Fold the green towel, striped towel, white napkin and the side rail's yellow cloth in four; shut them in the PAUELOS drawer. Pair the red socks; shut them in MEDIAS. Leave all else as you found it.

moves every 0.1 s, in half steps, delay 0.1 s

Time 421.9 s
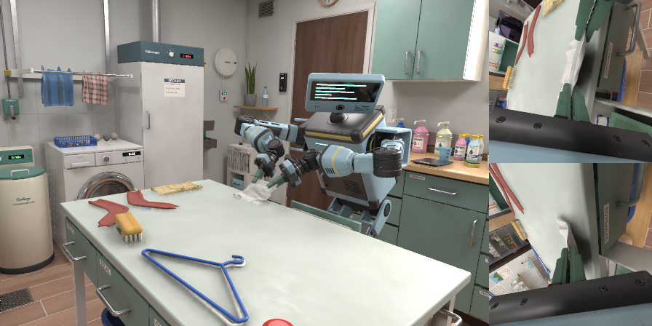C511 R514594622454564439550576541003e503541720 L529594604418557493549577541002e630555557

R506466492505500494500 L508468493506500492500
R506468492505500494500 L508468493506500492500
R509468491505500494500 L509468491505500494500
R511468490506500492500 L511468490505500494500
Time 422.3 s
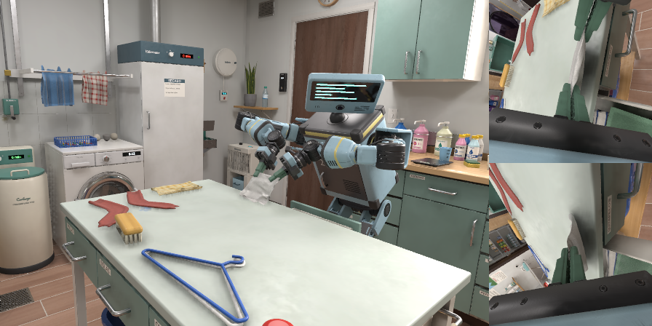C511 R515588621456568441553572544003e504537719 L530588603421561495553572544002e632550556

R514470489508500493500e510472487 L514470489508500493500
R516470490508500493500e514470484 L515470487506500492500e519472493
R518472489505500494500 L518472489505500494500
R519470487504500495500 L521470488505500494500
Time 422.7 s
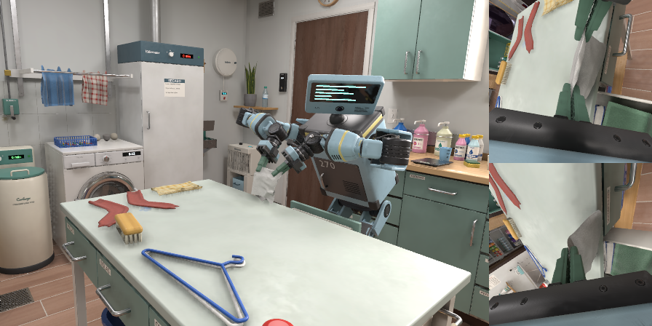C511 R519581618461574445557566548003e506530716 L534581600425566498557567547002e637544555

R522476486505500494500 L522476486505500494500
R525478485505500494500 L523480484505500494500
R525480485505500494500 L525482485505500494500
R527482484505500494500 L527482484505500494500
